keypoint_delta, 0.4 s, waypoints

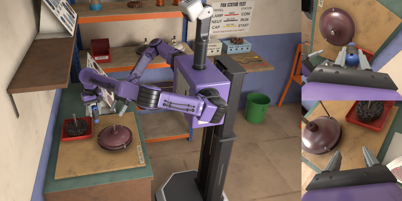R -217 903 1258, -47 71 -52, -74 0 68, 66. L -292 765 1060, -1 100 2, -90 0 -44, 33. Base. Camera 988, -1 55 84, 100 1 0

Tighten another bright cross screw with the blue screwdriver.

R500500500 L500508500532499511467499489 B500500500
